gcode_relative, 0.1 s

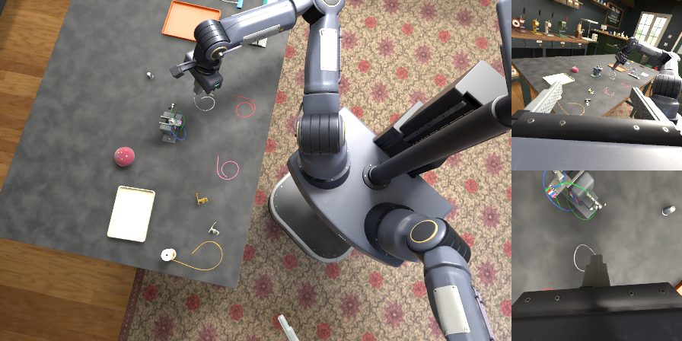R 200 -555 70, 29 -13 -95, -10 -99 10, 0. L 509 22 235, -24 -97 -7, -96 23 13, 110. Camera 374 -132 960, -14 -14 -98, -72 69 1

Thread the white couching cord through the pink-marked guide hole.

T1 G91 G1 X3.1 Y0.8 Z6.9 A-1.6 B-3.6 C-0.6 S1.4
